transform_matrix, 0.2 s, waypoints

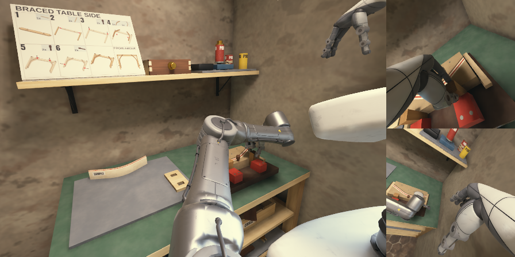R 469 -323 560, 0 0 -100, 100 0 0, 104, tips 9 -10 133, 25 112 135, 7 113 135, -11 113 131. L 711 -183 105, 5 2 -100, -94 -34 -6, 10, tips 15 -32 134, 18 -68 135, 7 -48 68, -11 -47 60. Base. Camera -45 267 525, 93 -18 -32, -20 -98 -3
right matrix: -0.001 1.000 -0.002 0.469 1.000 0.001 0.002 -0.323 0.002 -0.002 -1.000 0.560; gripper: 0.104; thumb: 0.009 -0.010 0.133; index: 0.025 0.112 0.135; middle: 0.007 0.113 0.135; ring: -0.011 0.113 0.131
left matrix: 0.340 -0.939 0.054 0.711 -0.940 -0.339 0.020 -0.183 0.000 -0.057 -0.998 0.105; gripper: 0.010; thumb: 0.015 -0.032 0.134; index: 0.018 -0.068 0.135; middle: 0.007 -0.048 0.068; ring: -0.011 -0.047 0.060
base: 0.000 0.000 0.000

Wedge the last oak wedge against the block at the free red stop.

right matrix: -0.001 1.000 -0.004 0.469 1.000 0.001 0.002 -0.323 0.002 -0.004 -1.000 0.560
left matrix: 0.339 -0.939 0.052 0.711 -0.941 -0.339 0.020 -0.183 -0.001 -0.056 -0.998 0.105; gripper: 0.011; thumb: 0.016 -0.031 0.133; index: 0.017 -0.069 0.135; ring: -0.011 -0.046 0.060
